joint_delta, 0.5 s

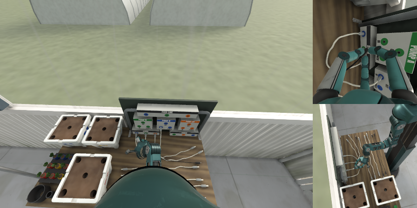R joints 3 -11 115 32 -91 19, 445 72 938, 77 19 -61, 59 -57 56, 13, tips 0 -11 154, 16 9 152, -14 8 153. Torso joints 801. Base. Camera 108 -8 1694, 67 -7 -74, -10 -100 0

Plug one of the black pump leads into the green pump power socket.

R418521537361564742487t500511495i501500500m514491492 B500500500
